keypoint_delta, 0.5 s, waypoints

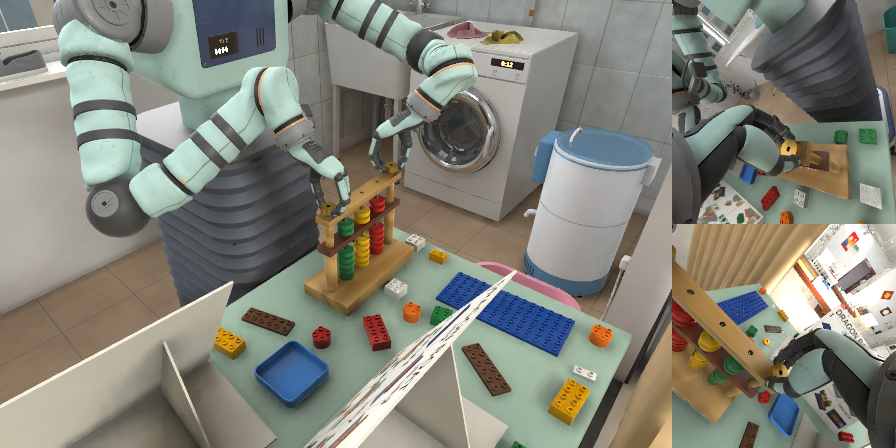R -22 390 642, 0 100 -1, 80 0 -60, 18, tips 15 23 104, 20 53 105, 5 55 105. L 94 389 789, 1 100 1, 100 -1 6, 19, tips 12 -22 104, 20 -52 105, 5 -54 105. Base. Camera 1320, -1 55 83, 100 3 0

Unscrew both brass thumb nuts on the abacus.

R499499499510499469490499533t499516495i499494498m500492497 L501499500471500520528500482t502484496i499509497m500509497 B500500500
